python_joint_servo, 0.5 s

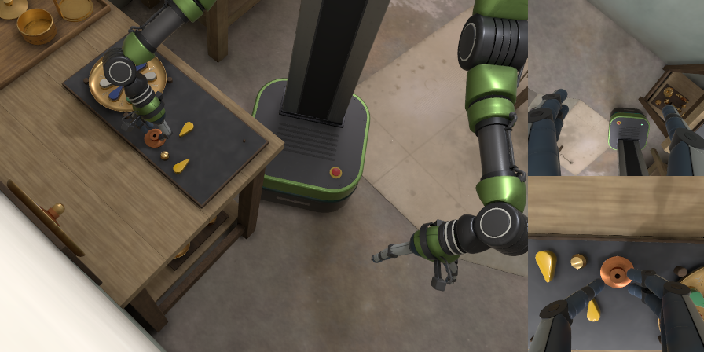R joints 41 11 55 38 -82 60, 425 -435 59, 1 -1 -100, -39 -92 1, 31, tips 0 -24 145, 12 23 146, -12 24 147. L joints 7 39 52 41 -91 81, 712 219 292, 9 0 -100, 0 -100 0, 126, tips 0 75 145, 12 -74 147, -12 -74 147. Torso joints 829. Base. Camera 1035 -88 1264, -42 -2 -91, -21 98 7
right.servo_j([0.723, 0.194, 0.963, 0.662, -1.429, 1.047])
right.gripper.move(0.031)
right.move_thumb(0.000, -0.024, 0.145)
right.move_index(0.012, 0.023, 0.146)
right.move_middle(-0.012, 0.024, 0.147)
left.servo_j([0.128, 0.673, 0.909, 0.709, -1.589, 1.418])
left.gripper.move(0.126)
left.move_thumb(0.000, 0.075, 0.145)
left.move_index(0.012, -0.074, 0.147)
left.move_middle(-0.012, -0.074, 0.147)
torso.move(0.829)
base.move(0.000, 0.000, 0.000)

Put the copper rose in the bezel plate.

right.servo_j([0.725, 0.251, 0.802, 0.673, -1.349, 0.979])
right.gripper.move(0.033)
right.move_thumb(0.000, -0.026, 0.145)
right.move_index(0.012, 0.024, 0.146)
right.move_middle(-0.012, 0.024, 0.146)
left.servo_j([0.129, 0.673, 0.910, 0.709, -1.590, 1.418])
